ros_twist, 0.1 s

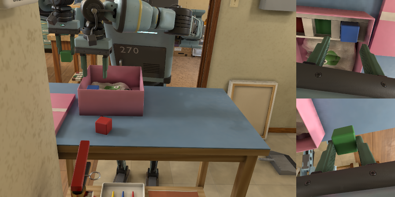R 376 -264 163, -1 -1 -100, 16 -99 0, 39. L 539 -98 140, 1 0 -100, 2 -100 0, 58. Base. Camera 1311 146 434, -90 -7 -43, -10 99 5

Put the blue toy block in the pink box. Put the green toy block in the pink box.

right_twist: {linear: {x: 0.000, y: 0.000, z: 0.000}, angular: {x: 0.00, y: 0.00, z: 0.00}}
right_gripper: {position: 0.029}
left_twist: {linear: {x: -0.048, y: 0.044, z: 0.043}, angular: {x: 0.08, y: 0.01, z: -0.60}}
left_gripper: {position: 0.064}
cmd_vel: {linear: {x: 0.000, y: 0.000}, angular: {z: 0.00}}
